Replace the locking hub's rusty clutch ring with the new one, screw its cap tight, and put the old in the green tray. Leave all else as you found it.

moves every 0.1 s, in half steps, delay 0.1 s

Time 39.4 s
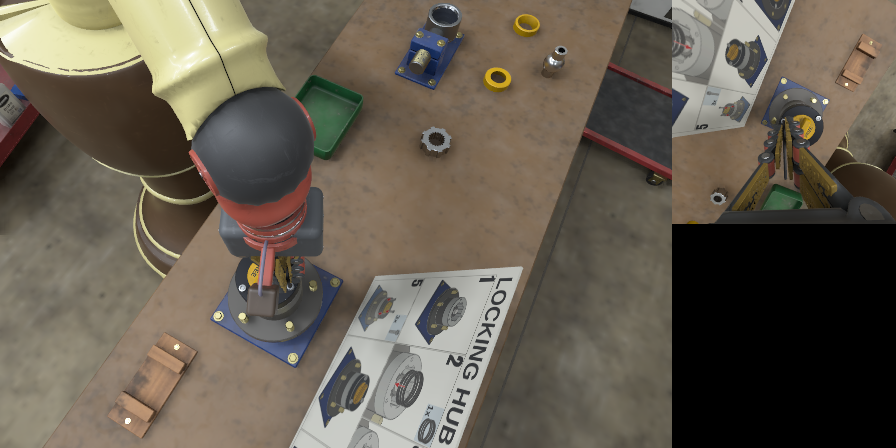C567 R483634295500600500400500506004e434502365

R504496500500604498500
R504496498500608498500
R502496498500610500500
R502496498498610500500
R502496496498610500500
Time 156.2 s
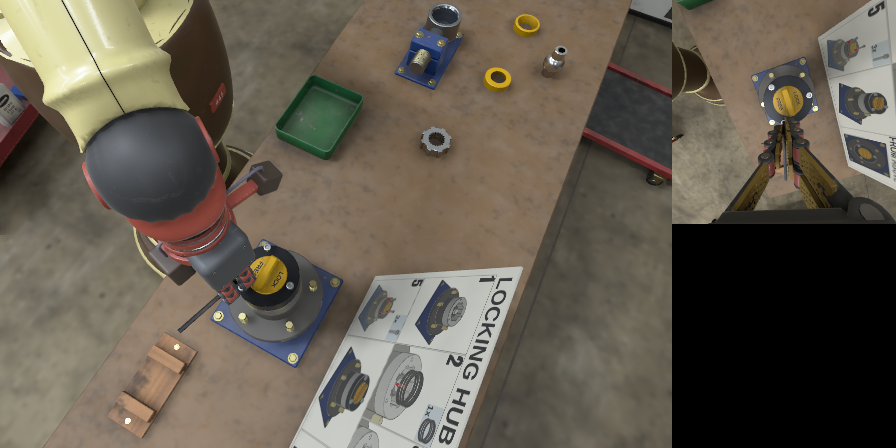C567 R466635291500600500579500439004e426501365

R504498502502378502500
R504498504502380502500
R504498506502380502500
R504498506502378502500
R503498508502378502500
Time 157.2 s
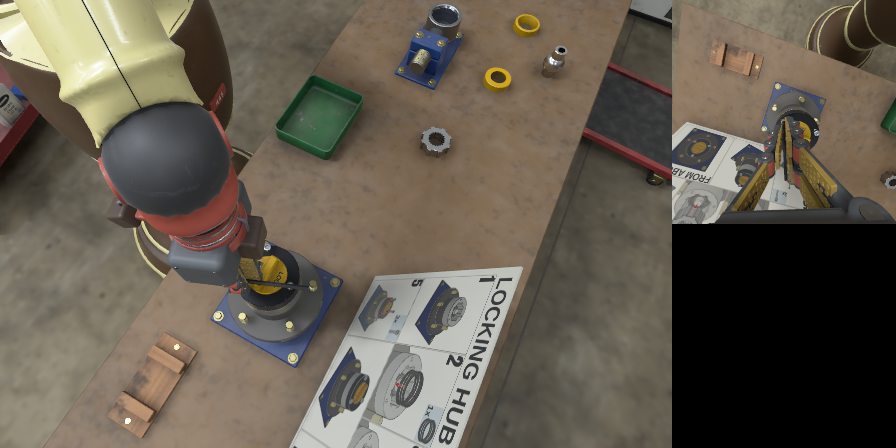C567 R469635293500600499501501600004e427501366

R495498510502378502500
R493498510502380502500
R494498508502380502500
R494498508500382502500
R494498506500400502500
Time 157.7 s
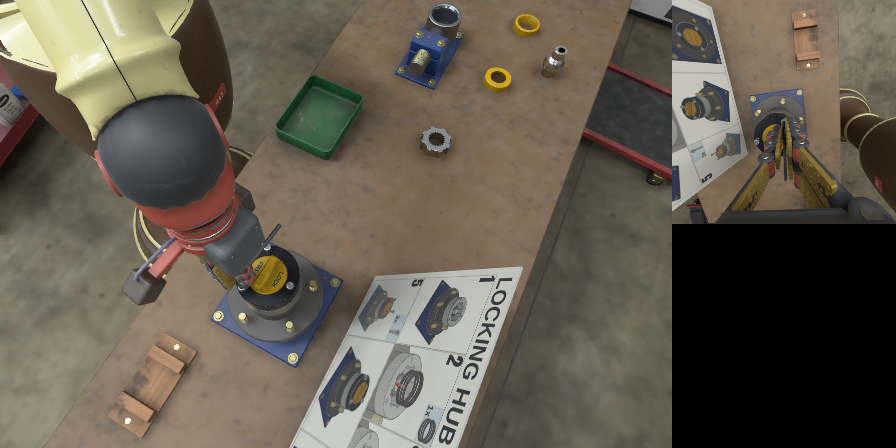C567 R468635294500600500411500545004e426500367

R494496506500426502500
R496490504
R498484504502500500500
R500484504500538500500
R502490502500568500500
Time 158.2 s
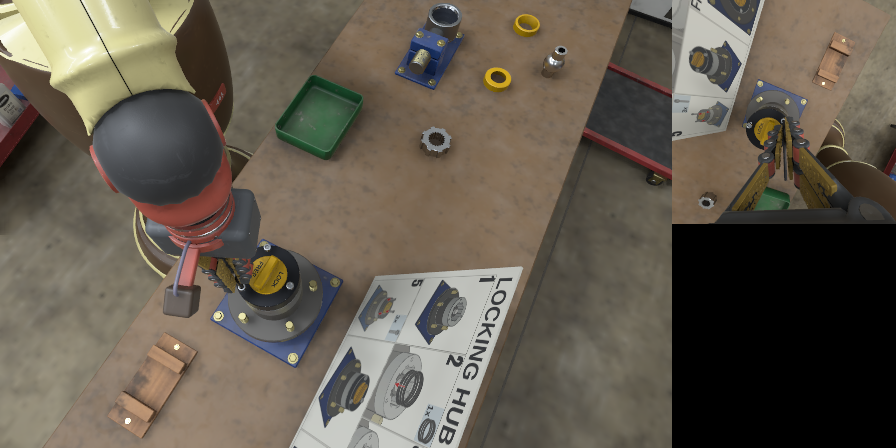C567 R467633295500600500400500509004e426499367

R504494500500592498500
R504496496498604498500
R504496496498610500500
R502496498500610500500
R502496498500610498500
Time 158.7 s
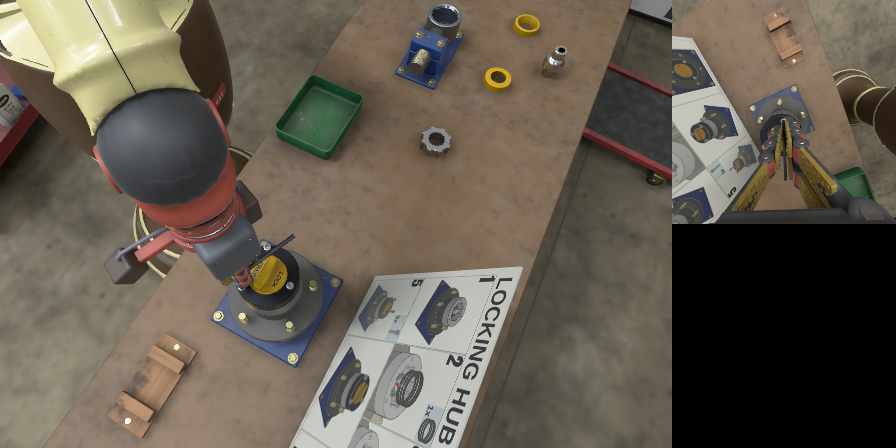C567 R469633294499600500444500583004e426500367

R500496498498610498500
R498496496498610498500
R498496496498610498500
R496496498500610498500
R496496498500610500500
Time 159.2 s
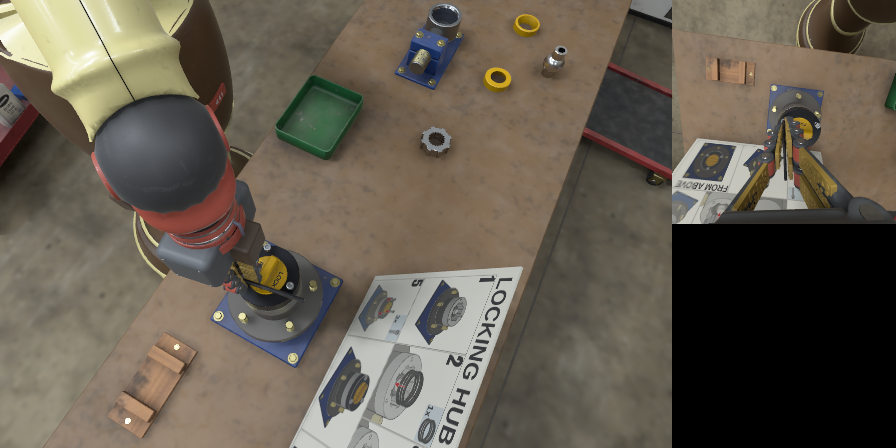C567 R469633292500600499541501591004e426500366

R494496500500612500500
R494496500498612498500
R492496501498610498500
R492496501500610498500
R494496504500610498500
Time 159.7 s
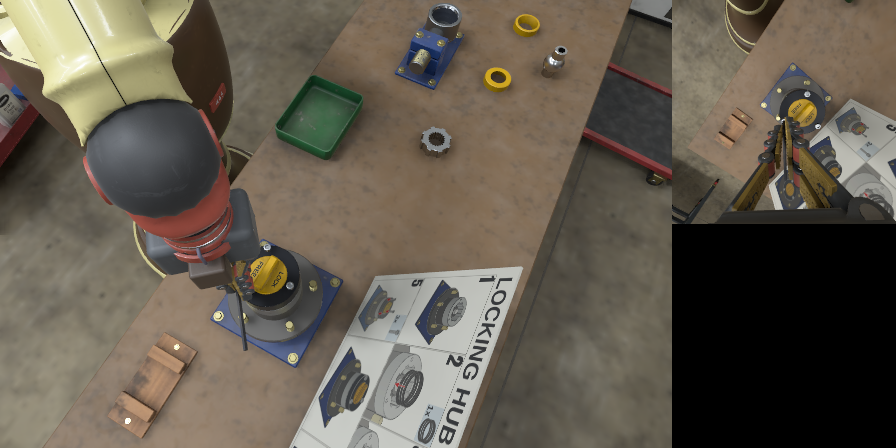C567 R467633292500600500599500513004e426500366

R494496504500610500500
R494496506498610500500
R496496506498610498500
R495496508498610498500
R495496508500610498500
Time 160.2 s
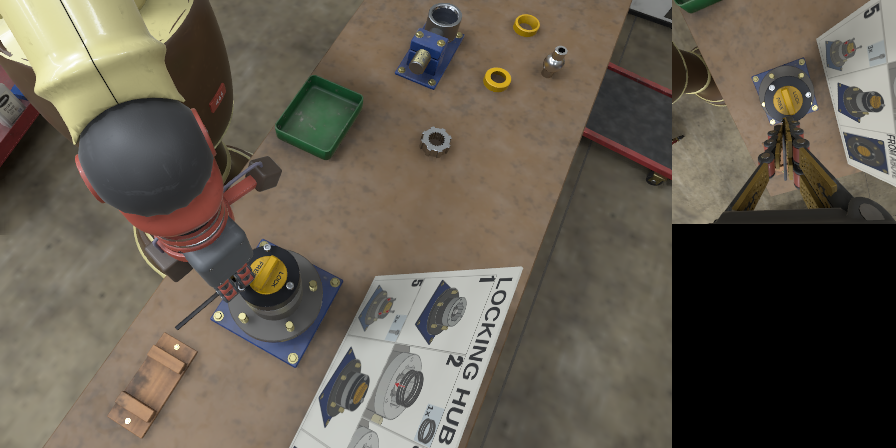C567 R466633292500600500564500423004e425500366

R497496508500610500500
R499498508500610500500
R499498508498604500500
R499496508498594498500
R499496508498572498500
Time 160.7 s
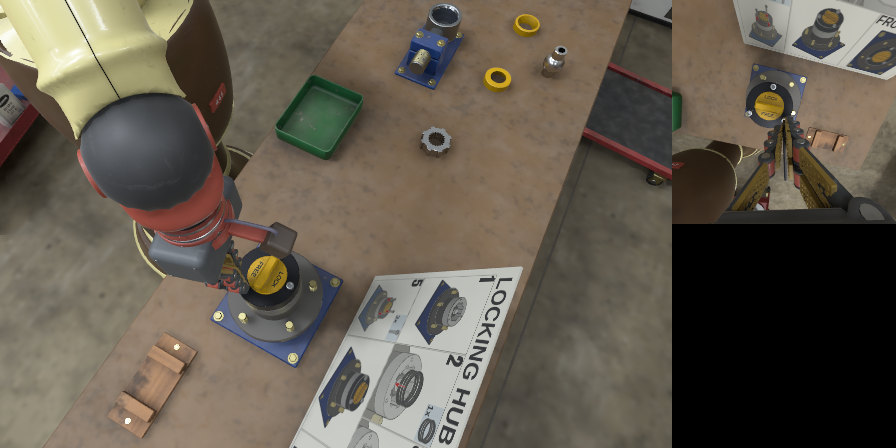C567 R466633293499600500471499404004e425499367

R500498506500548500500
R500502504500526500500
R500504502
R498506502
R498504504
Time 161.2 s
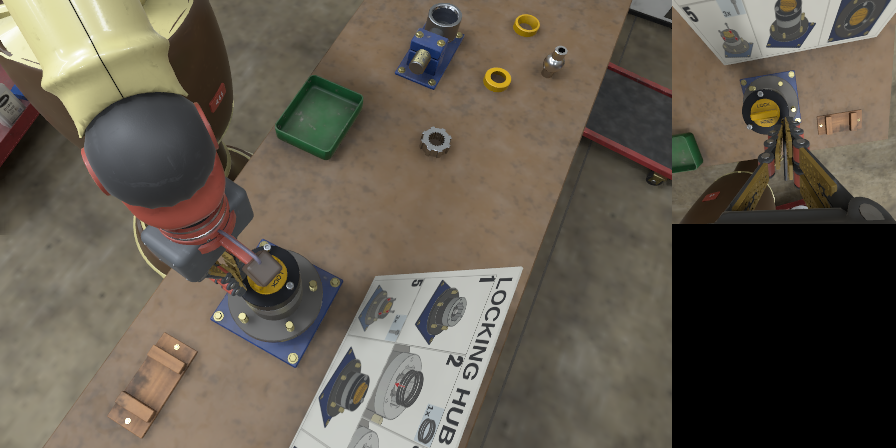C567 R466634294500600499443499418004e425500367

hold
hold
R498498504502476500500
R498498502502448500500
R496498500502420502500
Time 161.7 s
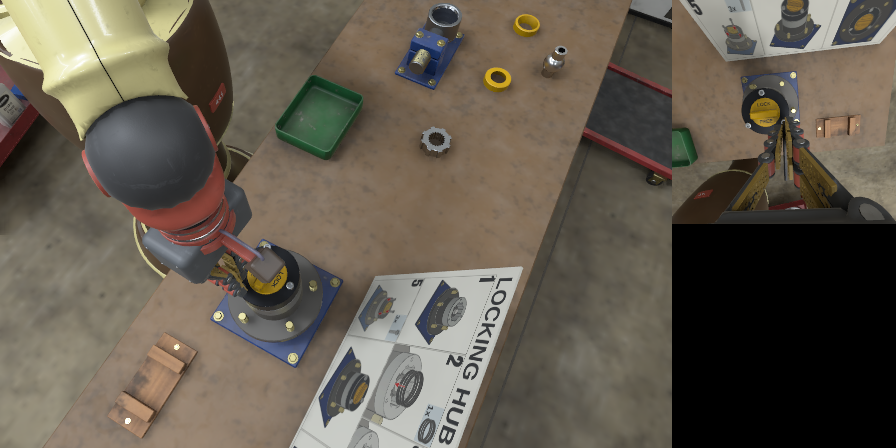C567 R466635293500600499453499412004e425500367

R498498500500400502500
R498498498500390502500
R500496498502386502500
R500496498502384502500
R502496498502382500500
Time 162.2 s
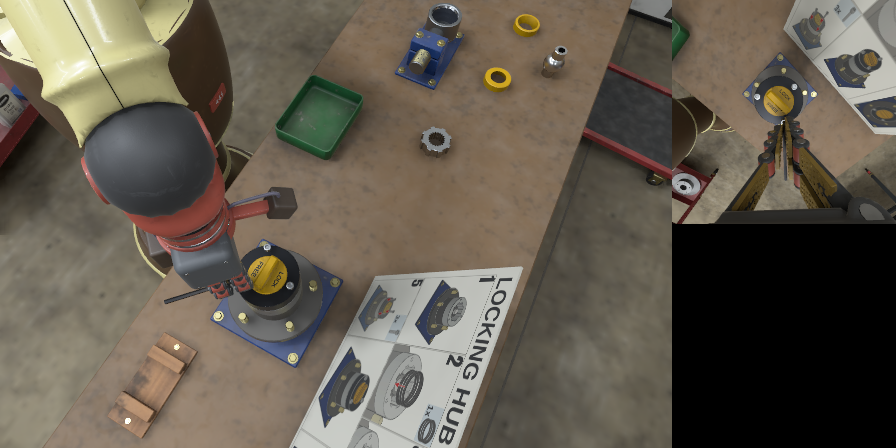C567 R466635292499600500544500410004e426500366

R502496500500384500500
R504496502500384500500
R504496502500384502500
R504496502502384502500
R504498504502384502500
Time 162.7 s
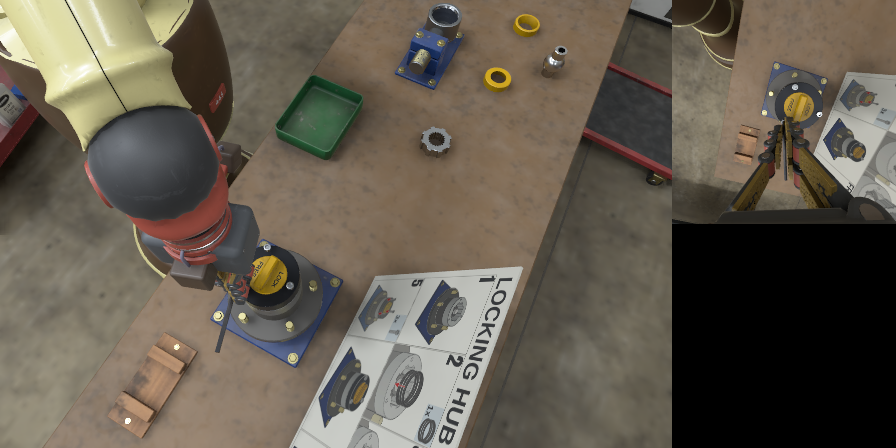C567 R467635291500600499600500495004e426500365

R504498506502384502500
R503496508500384502500
R503496508502384502500
R501496510502384502500
R499498510502384502500
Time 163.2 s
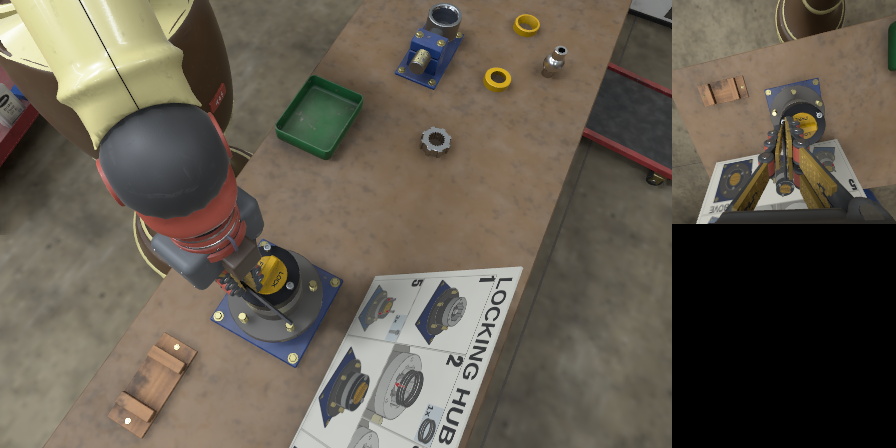C567 R469635292500600499553501585004e427501365

R499498510500384502500
R497496510502384502500
R495496510502384502500
R495496508502384502500
R495496508500384502500
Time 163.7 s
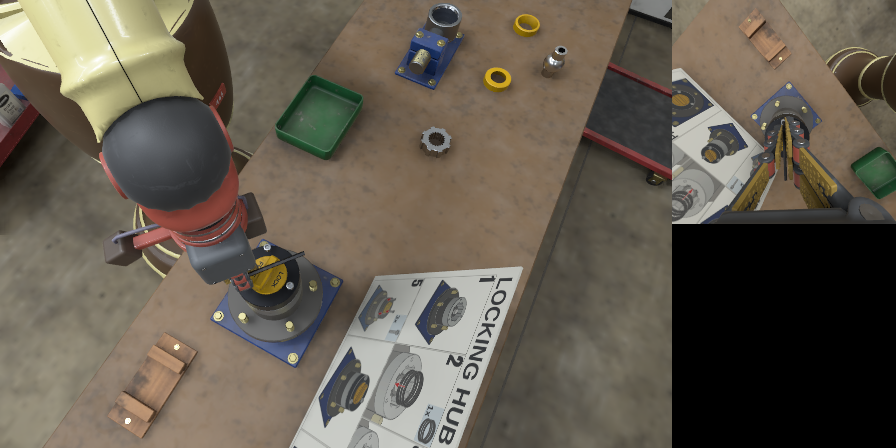C567 R469635294500600499451500587004e427500366

R494496508500386502500
R494496506502402500500
R496496504502426500500
R496498504500460500500
R498498504500486500500
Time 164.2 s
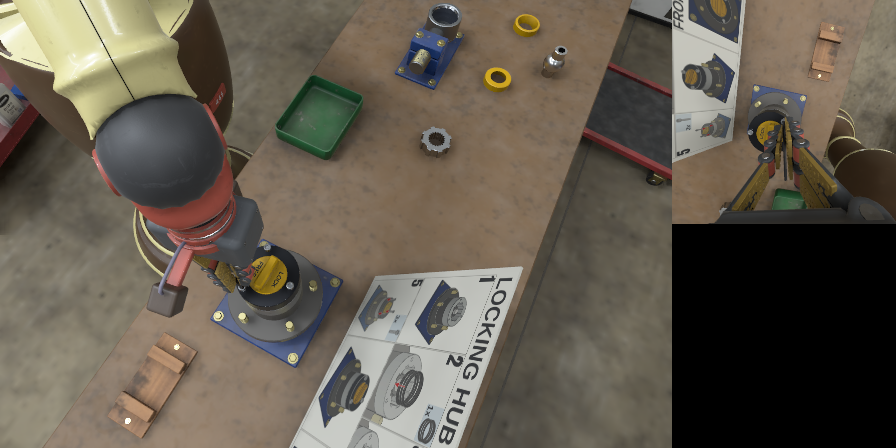C567 R468635294500600500402500520004e426500367

hold
hold
R498498504500500500510
R498498504500500500508
hold
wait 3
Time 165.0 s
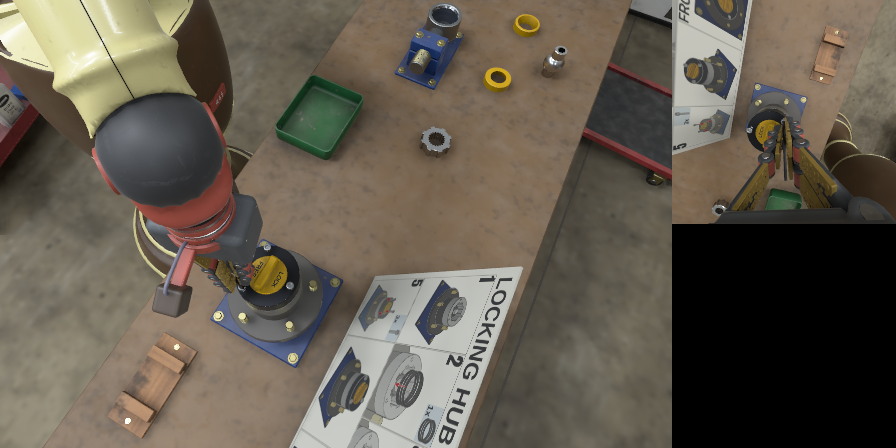C567 R468635294500600500402500518004e426500367

hold
hold
hold
hold
R502496506498500500500
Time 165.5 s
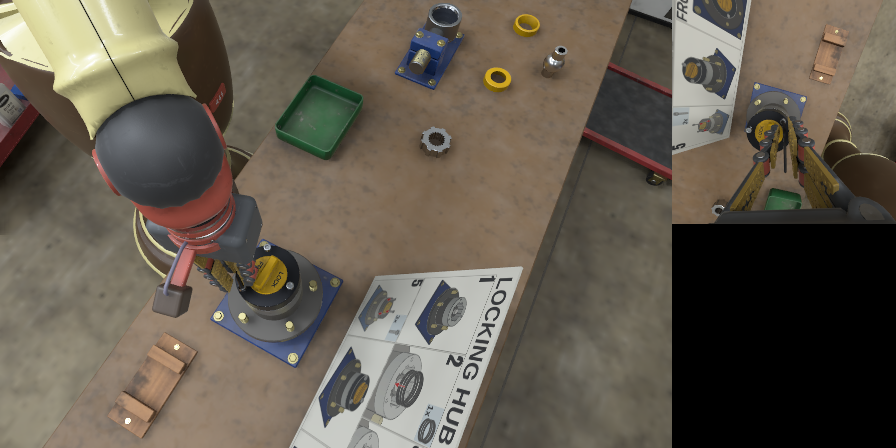C567 R467635295500600500402500518014e426500367

R505496522490500501500
R508498539482500503500
R509498549478500505500
R507500547478500505500
R504502530
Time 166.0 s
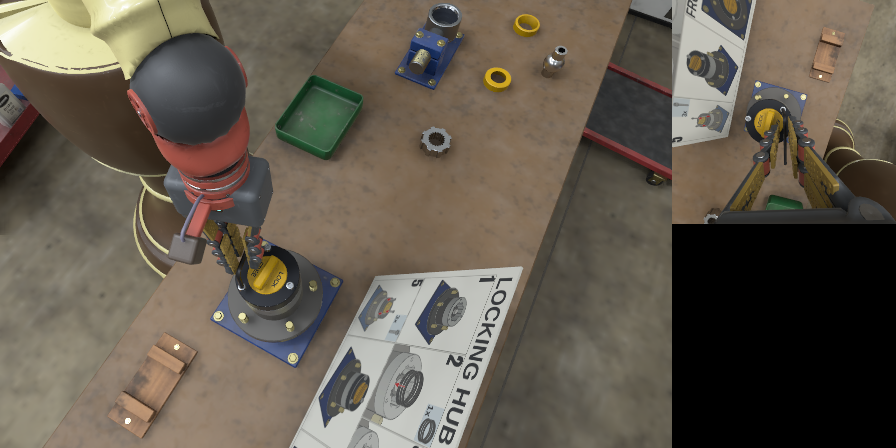C567 R469635302497599487402500518014e426497375

R501502510496500500500
R500500500500500500500
hold
hold
R498496504500500500486
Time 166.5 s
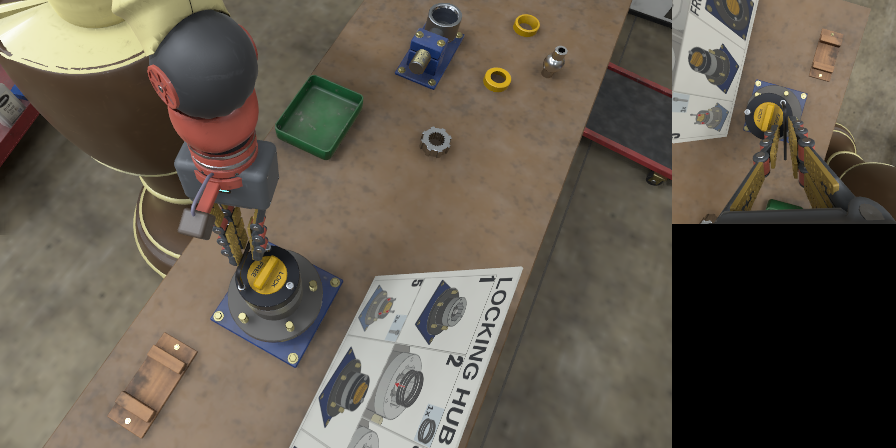C567 R469636304497599483402500518014e426496378

hold
hold
hold
hold
hold
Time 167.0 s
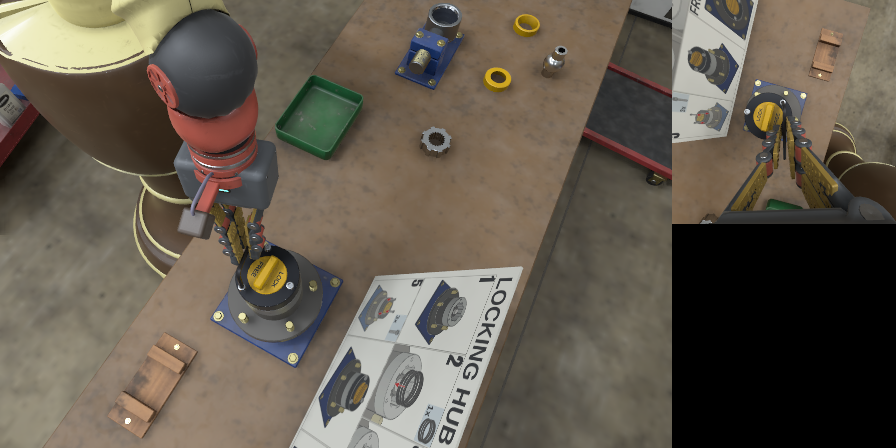C567 R469636304497599483402500518005e426496378

hold
hold
hold
hold
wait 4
R496492498512500497500
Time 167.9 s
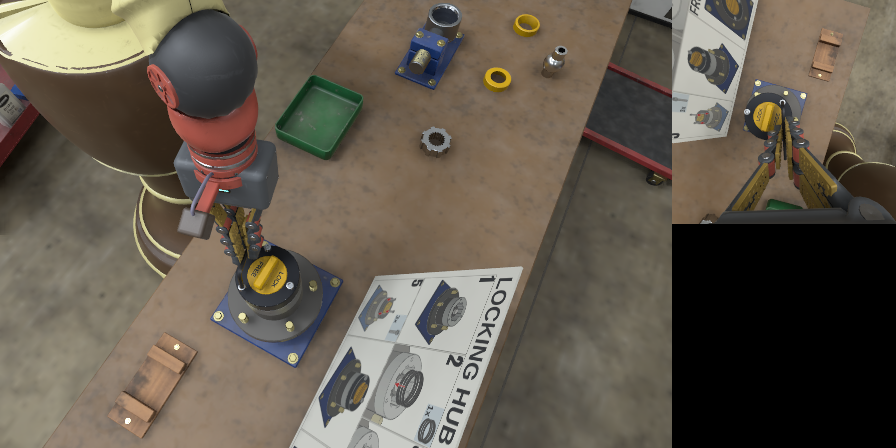C567 R469636304497599483402500518003e426496378

R497486492524500496500
R497486490528500494500
R497488492526500496500
R494488494520500495500
R496488496512500497500
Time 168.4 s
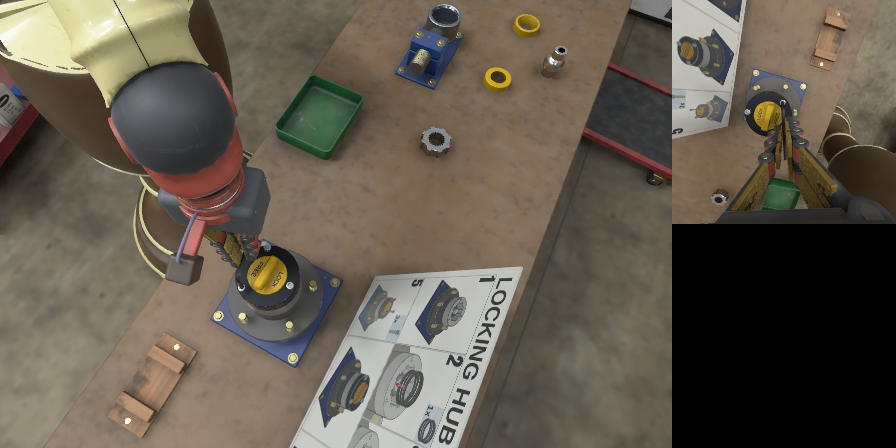C567 R469634302500600505402499517003e426498370

R496488498506502498500
R498488498504502500500
R498488500500500500500
R498490502496500500500
R498486502
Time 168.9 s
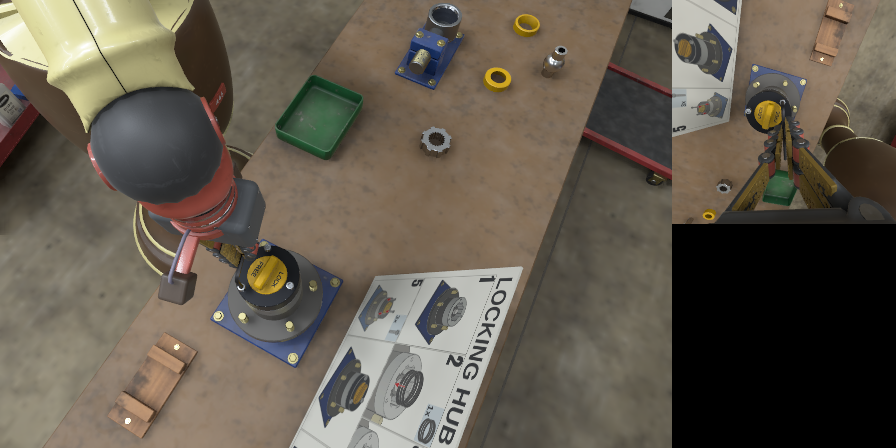C567 R469632302502599510402500518003e426499367

R498484502
R500484502
R500486502
R500490504
hold
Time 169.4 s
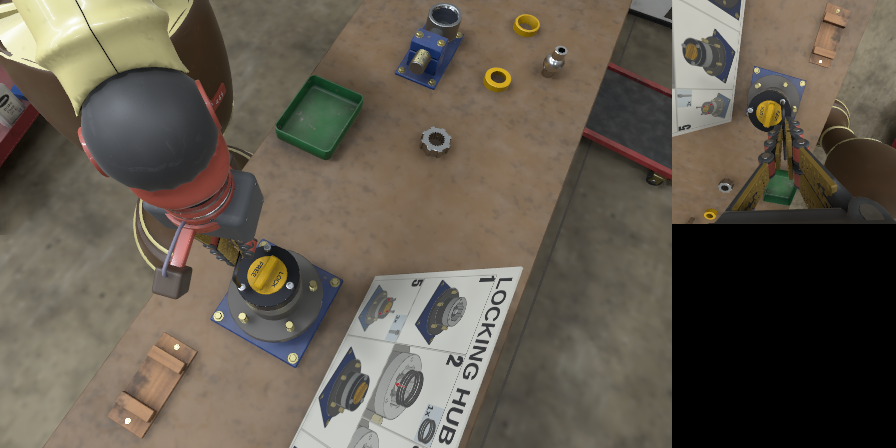C567 R469629301502600509402500518003e425497369

R498496504
hold
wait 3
R494490496
R485486485498504502500
R468486462496510502500
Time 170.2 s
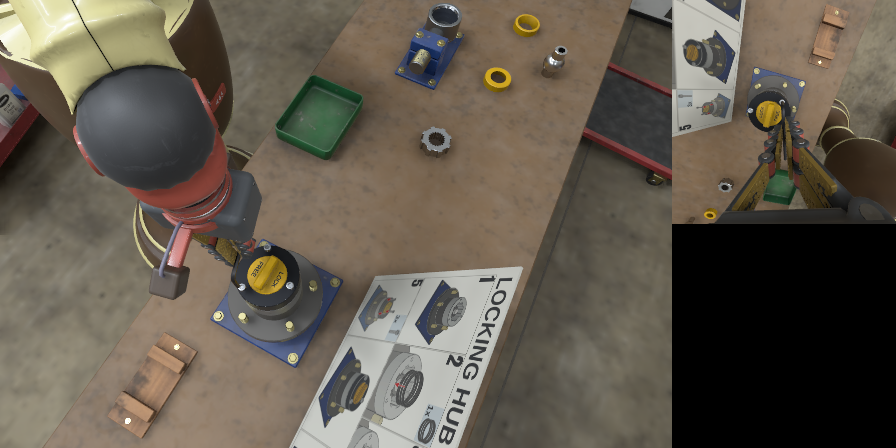C567 R468628300502600509402500518003e425497369

R452494439494516502500
R437498418492520503500
R430504405490522503500
R430522407492522501500
R433546414496520500500
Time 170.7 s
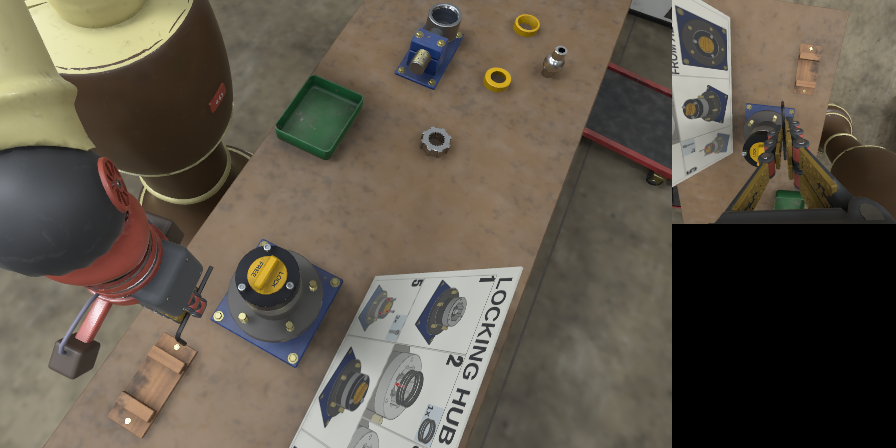C567 R454629280501600503406500534003e421500361

R441572426500516500500
R450588439504512498500
R461594451504508496500
R468586462504506496500
R477574479502504498500
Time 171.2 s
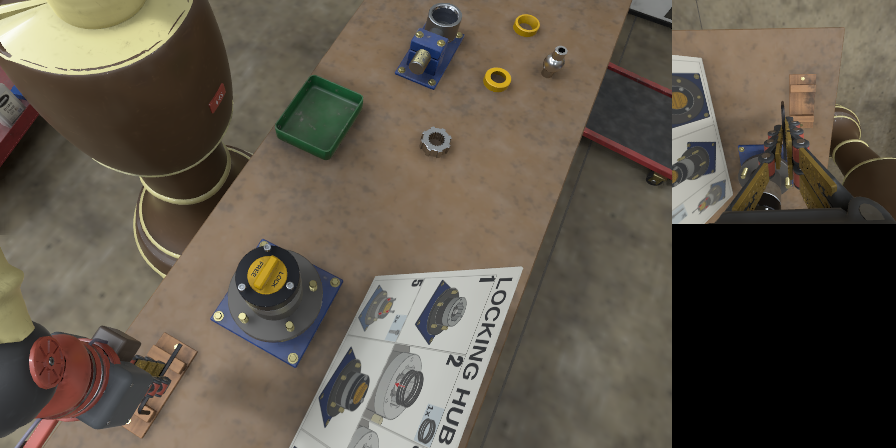C567 R441650262503600507411500545003e417516341

R487562491
R492554501
R492550505
R485536509
R477520513
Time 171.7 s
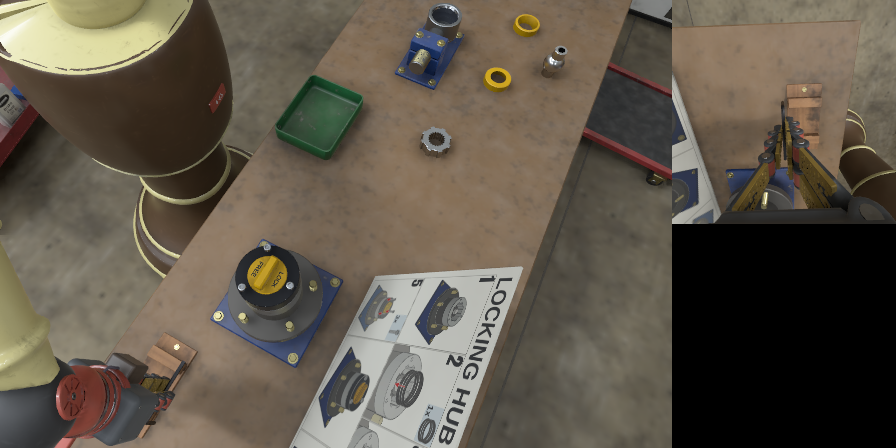C567 R438666260504600508411500546003e417527333

R473508518
R473506520
R471510520502502500500
R473512518
R475512516
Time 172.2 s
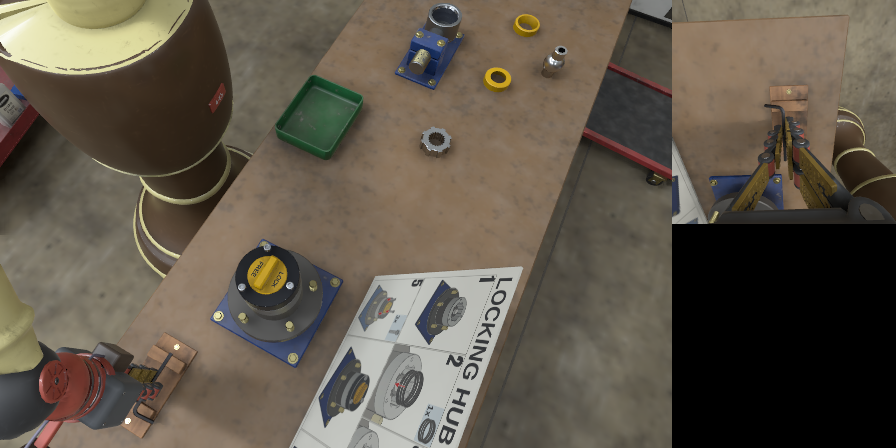C567 R431670263504600508412500547004e413527333

R475510516
R477510517
R483508511502500500516
R492502505
Re505500490
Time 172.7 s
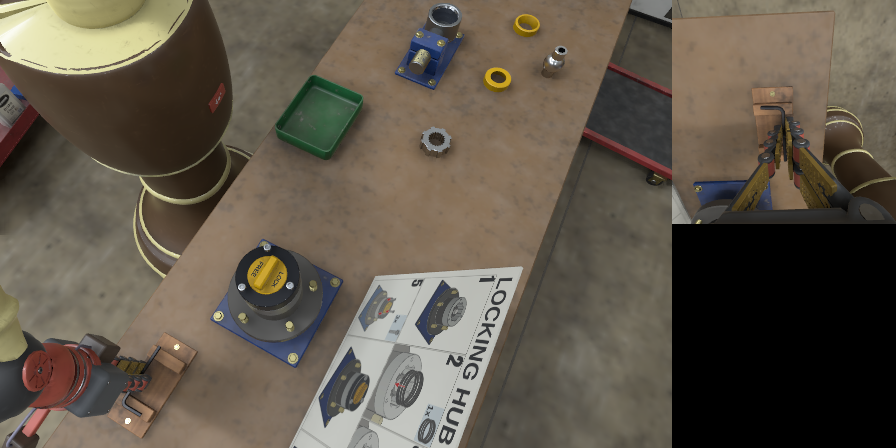C567 R426673266505600508412501547004e410527333

R500498504500500502500
hold
hold
R498494502
hold
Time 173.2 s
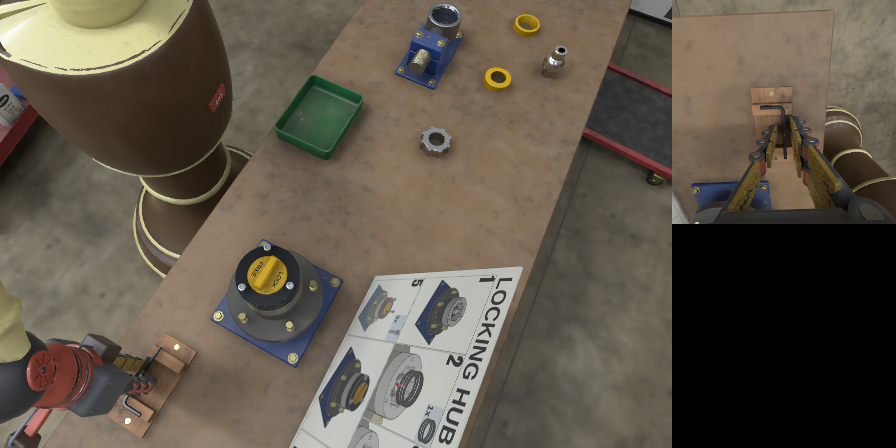C567 R426673266504600508412500547022e411527332

hold
hold
R500474502
R502448504498502500540
R511424511496516500540
R527414524494534500540
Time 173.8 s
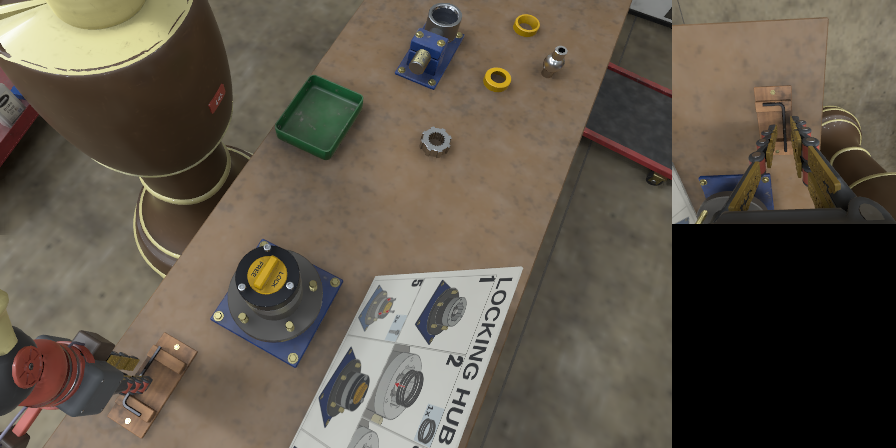C567 R426667266504600507412500548022e410524335

R546408537488558499540
R561408546484576499540
R571412555484588495540
R575416555487592489540
R573430555489592485540
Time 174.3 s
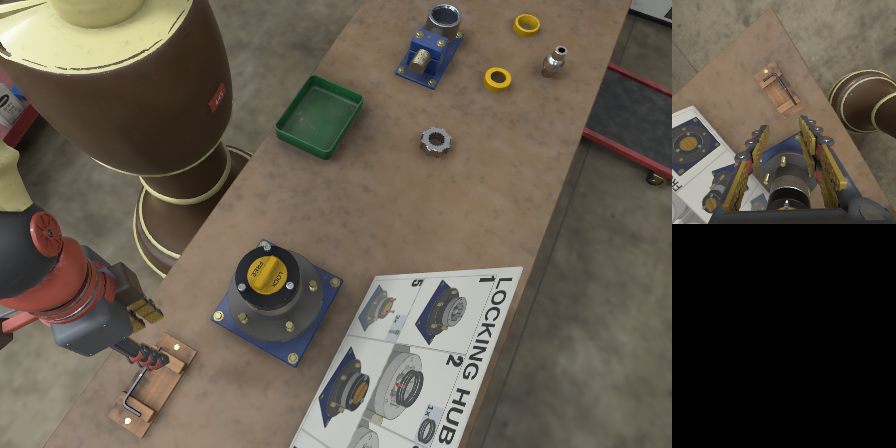C567 R441644278506599491458511590053e414504355

R571444553491592481540
R573462555497592478540
R575476555500592476533
R575490555504590474500
R575500555506588472500
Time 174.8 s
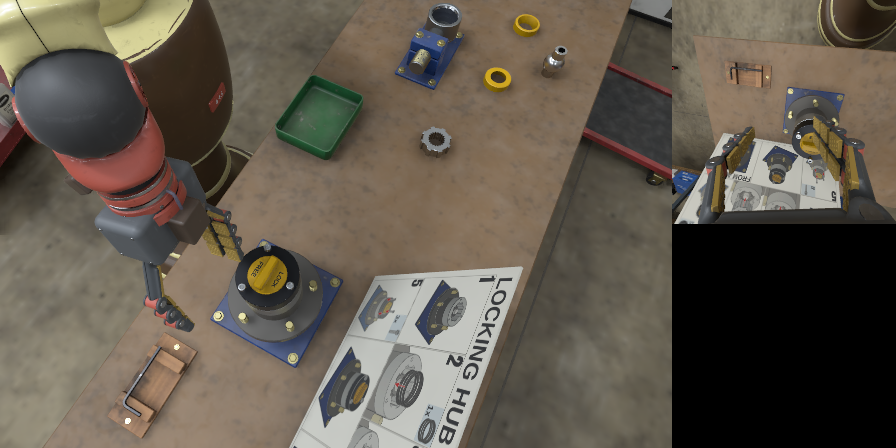C567 R460633292510597479542515589097e418494375

R563510546508576474500
R548518533505556480500
R531530516505534486500
R518540501503516492500
R508542493
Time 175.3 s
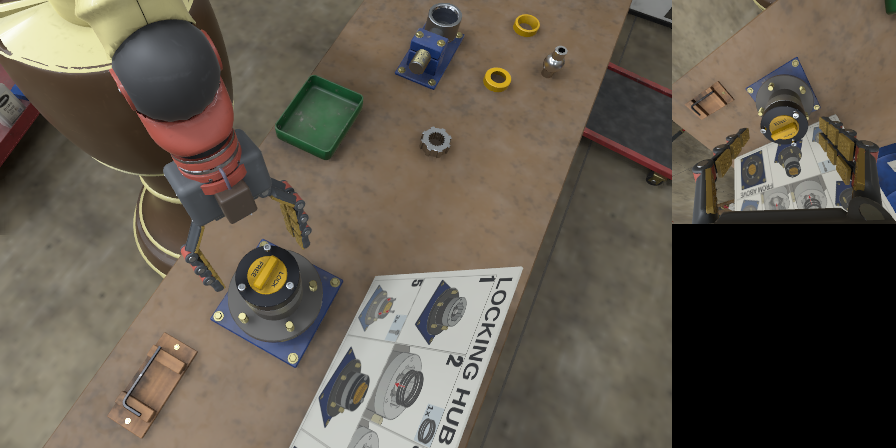C567 R473638301514596477583501555108e423495378

R505536492500500498470
R502522496
R498508502500498500500
hold
hold
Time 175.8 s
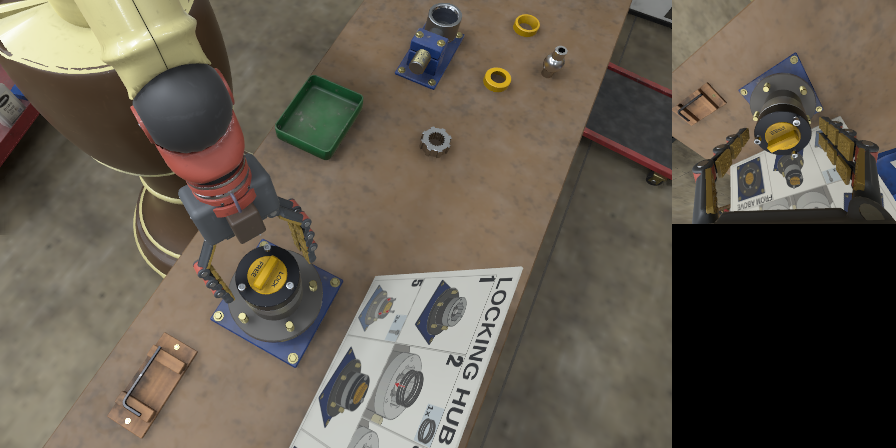C567 R475646299515596477583500555108e426499373

R500496502
hold
hold
hold
hold
